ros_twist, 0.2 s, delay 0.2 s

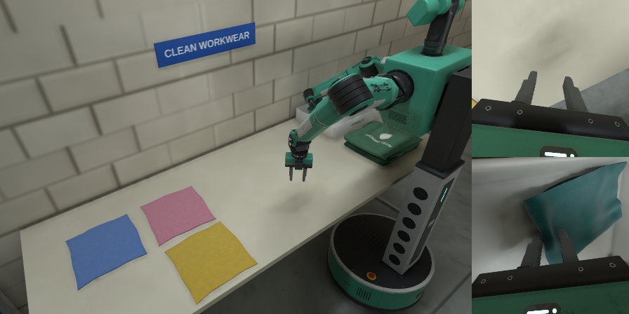R 700 -162 40, 0 -60 -80, 0 -80 60, 28. L 203 548 162, -1 0 -100, -70 -71 1, 43. Base. Camera -518 1326 1025, 69 -44 -58, -57 -82 -5

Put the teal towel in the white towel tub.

right_twist: {linear: {x: 0.000, y: 0.000, z: 0.000}, angular: {x: 0.00, y: 0.00, z: 0.00}}
right_gripper: {position: 0.028}
left_twist: {linear: {x: 0.000, y: 0.000, z: 0.000}, angular: {x: 0.00, y: 0.00, z: 0.00}}
left_gripper: {position: 0.043}
cmd_vel: {linear: {x: 0.000, y: 0.000}, angular: {z: 0.00}}
